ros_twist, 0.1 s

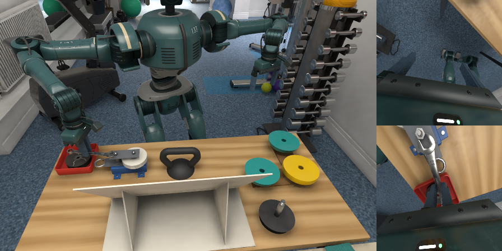R 278 -464 85, 1 0 -100, 81 -58 1, 13. L 324 298 164, 1 0 -100, 0 -100 0, 110. Base. Camera 935 -422 655, -68 38 -63, 49 87 0

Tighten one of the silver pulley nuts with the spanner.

right_twist: {linear: {x: 0.012, y: 0.023, z: -0.001}, angular: {x: 0.00, y: 0.00, z: 0.00}}
right_gripper: {position: 0.000}
left_twist: {linear: {x: 0.000, y: 0.000, z: 0.000}, angular: {x: 0.00, y: 0.00, z: 0.00}}
left_gripper: {position: 0.110}
cmd_vel: {linear: {x: 0.000, y: 0.000}, angular: {z: 0.00}}
